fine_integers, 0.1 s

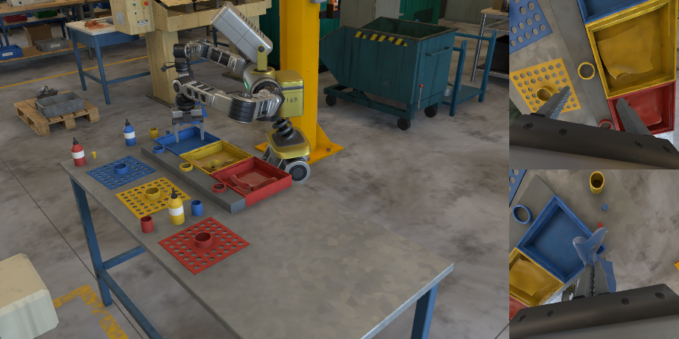R 373 -152 211, 0 0 -100, 0 -100 0, 4. L 374 249 182, 0 0 -100, -100 0 0, 86. Base. Camera 360 1897 904, -12 -87 -47, -99 16 -4
37299,-15214,21120,-31405,50,69,406,37423,24947,18170,22146,-22247,21,8551,0,0,0

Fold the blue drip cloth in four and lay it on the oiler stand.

37288,-15219,21133,-31401,47,63,636,37412,24940,18177,22147,-22249,16,8551,354,93,148
